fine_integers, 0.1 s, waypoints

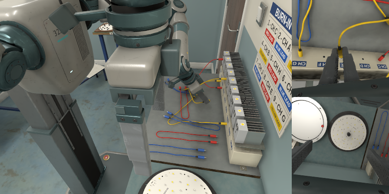R 463 -331 474, 0 0 -100, 0 100 0, 128. L 604 222 96, 50 20 -84, -35 94 2, 11. Base. Camera 522 -538 720, -22 75 -62, 97 21 -9
46306,-33092,47364,1,-31393,-25,12800,60374,22197,9598,-4552,25391,1549,1085,0,0,0

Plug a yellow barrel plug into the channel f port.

46310,-33062,47364,-9,-31396,-21,12800,62152,20311,7384,-2696,26058,847,11,-3,4,-3
